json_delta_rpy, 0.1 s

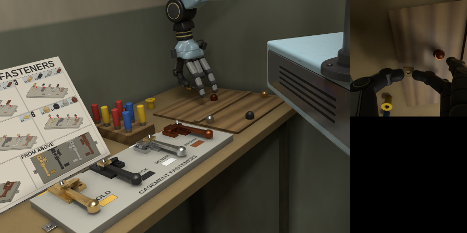R 833 314 54, -3 -2 -100, -82 -57 4, 16, tips 0 -22 158, 30 96 176, 0 18 161, -30 95 176. Base. Camera -372 403 401, 94 -1 -35, -6 -99 -11

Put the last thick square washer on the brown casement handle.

{"arm": {"position": {"x": -22.9, "y": 6.0, "z": 5.7}, "rotation": {"roll": 0.0, "pitch": -0.1, "yaw": 0.5}, "grip": 0.01, "index": {"index_x": 0.0, "index_y": -1.2, "index_z": -0.1}}}
